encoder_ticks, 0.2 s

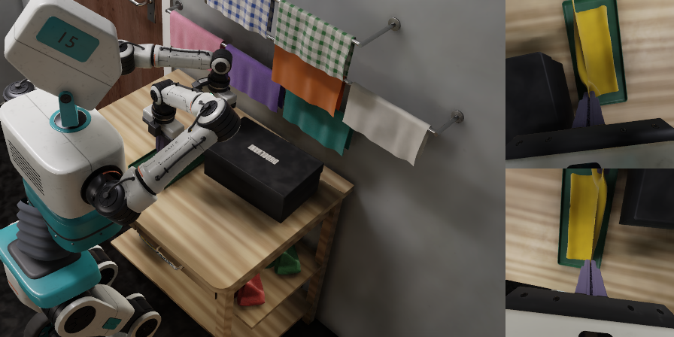R joints 124 13 -113 111 119 -63 79, 344 6 100, -1 8 -100, 12 -99 -8, 2. L joints 95 1 -95 46 102 -96 -129, 555 36 77, -13 0 -99, -12 99 2, 3. Torso joints 279. Base. Camera -470 -1209 1480, 50 51 -70, 75 -65 7
3455,2193,766,3313,3399,1334,2942,2,3132,2064,966,2567,3211,959,581,3,279,0,0,2048

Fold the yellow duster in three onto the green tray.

3458,2185,763,3311,3400,1326,2950,0,3141,2084,963,2631,3192,986,621,5,279,0,0,2048
